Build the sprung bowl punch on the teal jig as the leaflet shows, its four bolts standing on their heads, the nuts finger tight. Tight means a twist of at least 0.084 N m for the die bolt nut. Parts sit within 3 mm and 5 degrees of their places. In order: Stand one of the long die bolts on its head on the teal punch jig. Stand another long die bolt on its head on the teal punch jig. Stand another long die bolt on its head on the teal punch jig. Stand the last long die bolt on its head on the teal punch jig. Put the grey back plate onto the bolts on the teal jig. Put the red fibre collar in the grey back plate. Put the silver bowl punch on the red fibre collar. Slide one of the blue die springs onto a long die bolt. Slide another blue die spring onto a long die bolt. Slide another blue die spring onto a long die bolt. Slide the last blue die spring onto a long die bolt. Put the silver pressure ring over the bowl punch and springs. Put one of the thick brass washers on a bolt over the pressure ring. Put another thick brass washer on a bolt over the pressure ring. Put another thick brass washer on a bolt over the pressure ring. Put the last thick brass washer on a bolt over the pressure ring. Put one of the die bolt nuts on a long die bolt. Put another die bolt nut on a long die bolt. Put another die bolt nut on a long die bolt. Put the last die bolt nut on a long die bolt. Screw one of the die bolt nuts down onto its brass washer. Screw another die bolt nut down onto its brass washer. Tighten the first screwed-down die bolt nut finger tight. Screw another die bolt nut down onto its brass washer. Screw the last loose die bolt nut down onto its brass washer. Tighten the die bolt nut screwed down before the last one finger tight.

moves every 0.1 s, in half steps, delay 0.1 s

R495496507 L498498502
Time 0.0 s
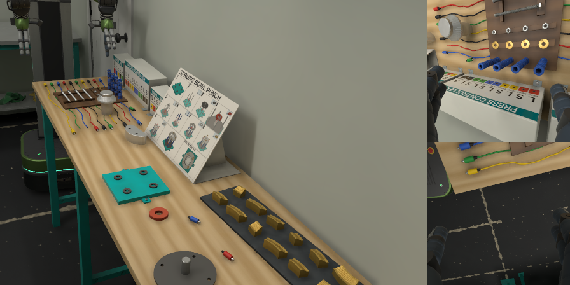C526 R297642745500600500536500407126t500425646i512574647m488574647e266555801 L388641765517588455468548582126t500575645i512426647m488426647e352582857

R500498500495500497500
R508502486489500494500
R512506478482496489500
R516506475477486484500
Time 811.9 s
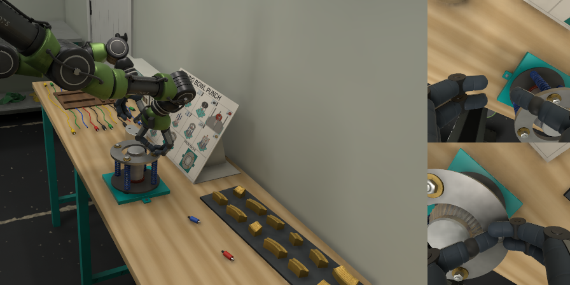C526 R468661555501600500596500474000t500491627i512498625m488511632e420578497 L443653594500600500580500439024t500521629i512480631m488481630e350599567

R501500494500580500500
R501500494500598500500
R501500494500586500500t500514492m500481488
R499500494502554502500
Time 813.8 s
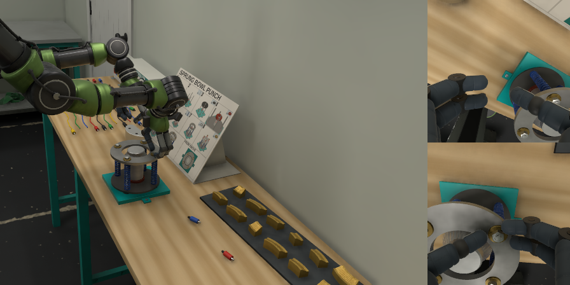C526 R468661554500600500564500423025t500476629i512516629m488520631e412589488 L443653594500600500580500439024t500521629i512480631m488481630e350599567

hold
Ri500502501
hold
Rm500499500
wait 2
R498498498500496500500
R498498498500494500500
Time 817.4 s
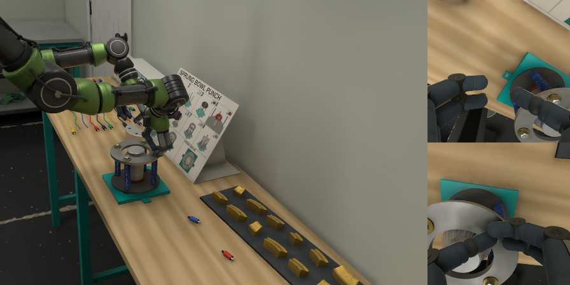C526 R468661554501600500568499427000t500490627i512498625m488511632e412589489 L443653594500600500580500439024t500521629i512480631m488481630e350599567

Rm500482489
Rm500481489
Rt500515490m500481488
R499498496500524500500
R501500494500564500500
R501500492500604500500
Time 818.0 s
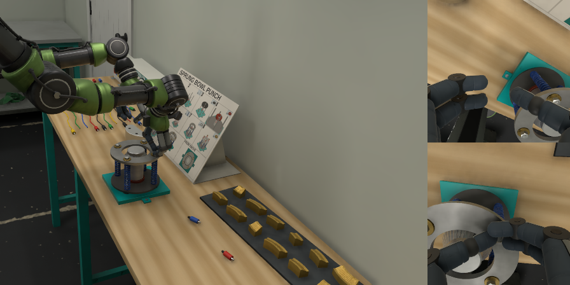C526 R468661554501600499558499419000t500490628i512498625m488511632e410590488 L443653594500600500580500439024t500521629i512480631m488481630e350599567

R498500490500626500500
R499500492502610500500
R499500494504568499500
R499500496502530500500t500515491i500496498m500480487
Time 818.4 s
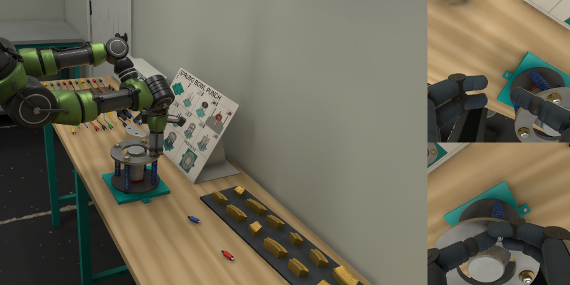C526 R468661553500600499500499400000t500490628i512498625m488511632e401597482 L442653594500600500580500439024t500521629i512480631m488481630e350599567

hold
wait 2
Rt500511493i500497498m500484490
Rt500504498i500499499m500494497
Rt500499500i500501500m500501500
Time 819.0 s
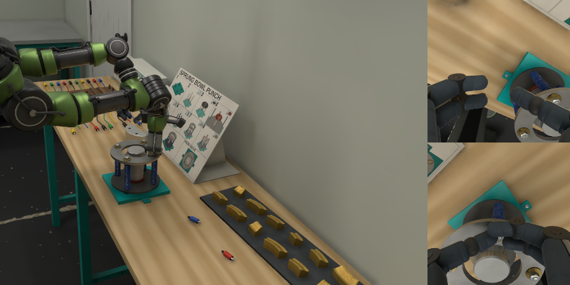C526 R468661553500600499497499400000t500490628i512498626m488511632e401597481 L443653594500600500580500439024t500521629i512480631m488481630e350599567

Rt500498500i500502500m500502500
Rt500496500i500503500m500504500
Rt500495500i500505500m500505500
Rt500487501i500516503m500509499
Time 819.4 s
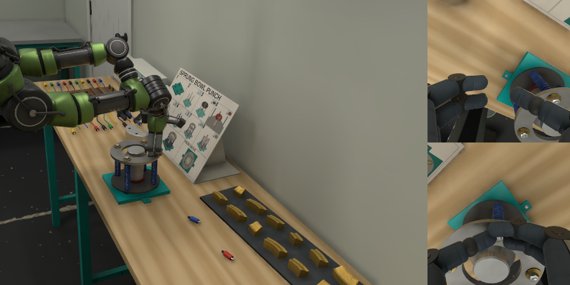C526 R469661553500600499496499400002t500488628i512500625m488513632e401598481 L443653594500600500580500439024t500521629i512480631m488481630e350599567

Rt500486501i500518504m500507499
Rt500493501i500515504m500504499
Rt500501500
Ri500504501
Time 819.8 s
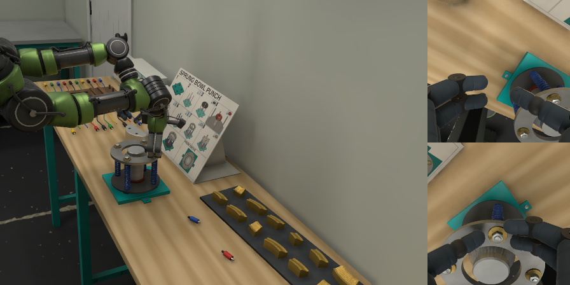C526 R469661553500600499496499400026t500476629i512517629m488520631e400598481 L443653594500600500580500439024t500521629i512480631m488481630e350599567

Ri500502501
hold
hold
R498498498502492500500
R498498500502484500500
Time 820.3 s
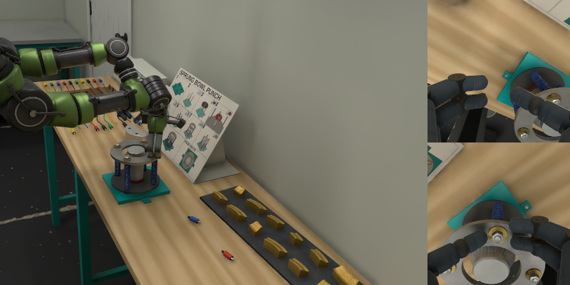C526 R468661553500600499497499400024t500479629i512519631m488520631e401598481 L443653594500600500580500439024t500521629i512480631m488481630e350599567

R498498500500472500500t500500501
R498498500500460500500
R498498500500448500500
R496500501500436500500
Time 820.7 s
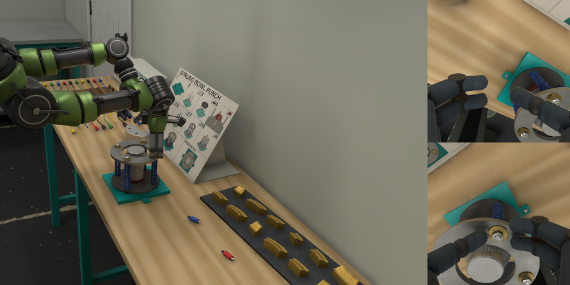C526 R468661553500600500518500402024t500479630i512519631m488520631e403596483 L443653594500600500580500439024t500521629i512480631m488481630e350599567

R496498503500424500500
R494498503500414500500
R496496503500408500500
R494498503500410500500
